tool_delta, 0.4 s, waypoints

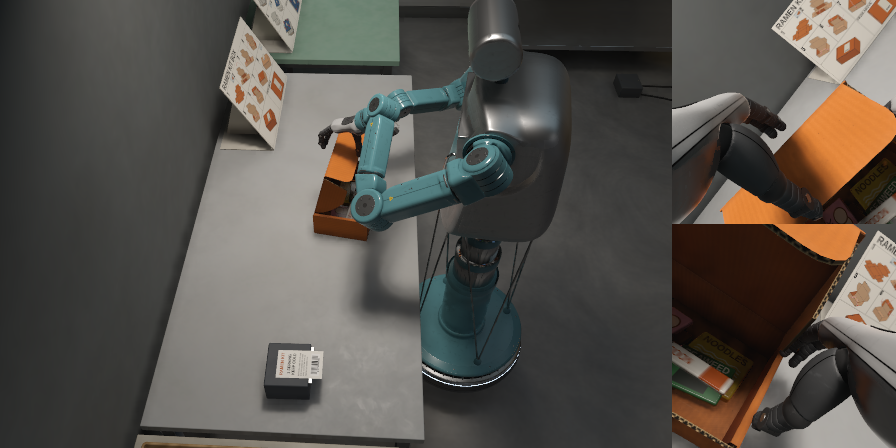R 54 1388 1481, -5 98 -21, -98 -1 22, 72, tips 14 5 125, 23 93 125, 4 90 125. L -6 1242 1365, -10 99 2, 94 10 -33, 91, tips 15 6 124, 21 -99 126, 4 -99 125. Base. Camera 1485, -1 76 65, 100 2 0

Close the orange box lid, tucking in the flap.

R495496516508498502498t501500500i498496501m500499500 L502512552491500501498t499498500i500500500m500500500 B500500500
